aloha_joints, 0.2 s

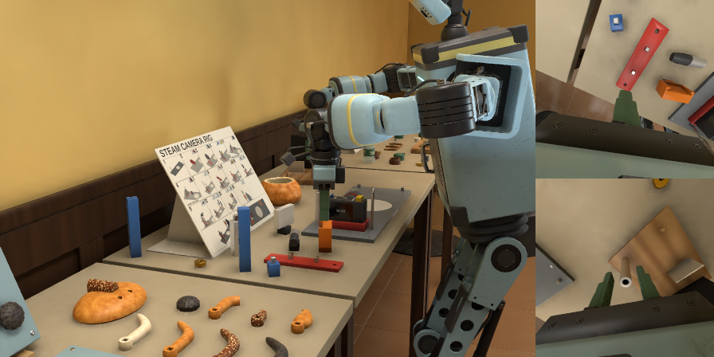R joints 97 73 -98 93 88 -77 -34, 438 -486 950, 1 0 -100, 81 -58 1, 40. L joints 108 75 -106 123 86 -80 49, 360 362 981, 0 -1 -100, 2 -100 1, 0. Torso joints 498. Base. Camera 294 1717 1376, 14 -97 -22, -99 -14 -2
[1.883, 1.317, -1.849, 2.144, 1.494, -1.397, 0.854, 0.00, 1.701, 1.277, -1.708, 1.624, 1.532, -1.347, -0.598, 0.36, 0.498, 0.000, 0.000, 0.000]

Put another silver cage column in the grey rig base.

[1.883, 1.316, -1.849, 2.144, 1.494, -1.397, 0.854, 0.00, 1.701, 1.277, -1.707, 1.624, 1.532, -1.347, -0.599, 0.00, 0.498, 0.000, 0.000, 0.000]
